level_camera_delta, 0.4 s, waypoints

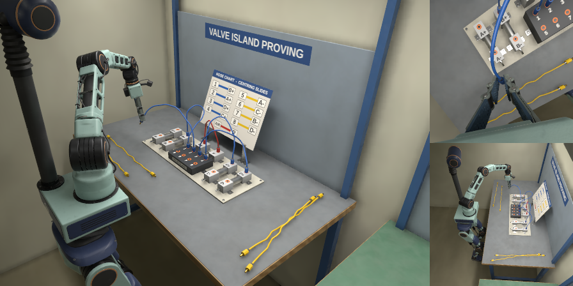R -365 722 1589, 14 99 6, 38 0 -92, 16. Base. Camera 899, 1 48 88, 100 -2 0

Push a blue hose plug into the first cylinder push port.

R635532589521471462484 B500500500
